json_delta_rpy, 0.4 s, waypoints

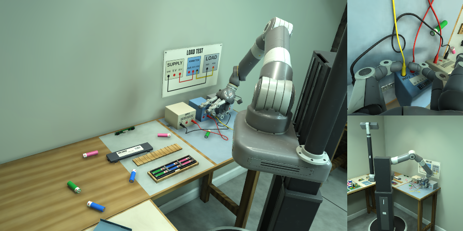R 251 -503 32, 34 40 -85, 55 65 52, 12, tips 0 -19 158, 30 124 157, 0 16 161, -30 124 157. Base. Camera 217 895 753, 17 -87 -47, -97 -23 6

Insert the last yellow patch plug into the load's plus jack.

{"arm": {"position": {"x": -34.1, "y": 0.9, "z": 35.0}, "rotation": {"roll": -2.6, "pitch": 2.2, "yaw": -10.2}, "grip": 0.09, "thumb": {"thumb_x": 0.0, "thumb_y": -1.0, "thumb_z": 0.0}, "index": {"index_x": 0.0, "index_y": -0.2, "index_z": -0.3}, "middle": {"middle_x": 0.0, "middle_y": 1.0, "middle_z": 0.0}, "ring": {"ring_x": 0.0, "ring_y": 0.2, "ring_z": -0.1}}, "base": {"forward": 0.2, "left": 0.0, "turn_left": 0.0}}
